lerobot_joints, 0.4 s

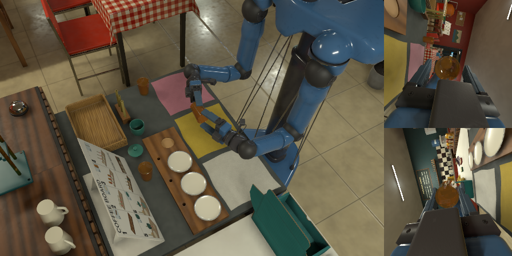R joints 2 -6 123 81 -74 29, 454 -14 1000, 34 94 0, 0 0 -100, 52. L joints 8 -4 122 85 -80 28, 462 49 1000, 34 -94 0, 0 0 100, 78. Torso joints 588. Base. Camera 949 785 2130, -30 -51 -81, -88 47 3
{"right_j1.pos": 1.5, "right_j2.pos": -5.8, "right_j3.pos": 123.2, "right_j4.pos": 81.4, "right_j5.pos": -73.9, "right_j6.pos": 28.5, "right_grip.pos": 55, "left_j1.pos": 8.1, "left_j2.pos": -4.4, "left_j3.pos": 121.7, "left_j4.pos": 84.6, "left_j5.pos": -79.5, "left_j6.pos": 27.6, "left_grip.pos": 83, "t1.pos": 587.8, "forward.pos": 0.0, "left.pos": 0.0, "turn_left.pos": 0.0}

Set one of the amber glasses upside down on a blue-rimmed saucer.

{"right_j1.pos": 1.6, "right_j2.pos": -5.9, "right_j3.pos": 123.2, "right_j4.pos": 81.5, "right_j5.pos": -73.9, "right_j6.pos": 28.4, "right_grip.pos": 50, "left_j1.pos": 13.6, "left_j2.pos": -3.4, "left_j3.pos": 120.6, "left_j4.pos": 87.2, "left_j5.pos": -84.4, "left_j6.pos": 27.1, "left_grip.pos": 83, "t1.pos": 587.9, "forward.pos": -0.1, "left.pos": 0.0, "turn_left.pos": 0.0}
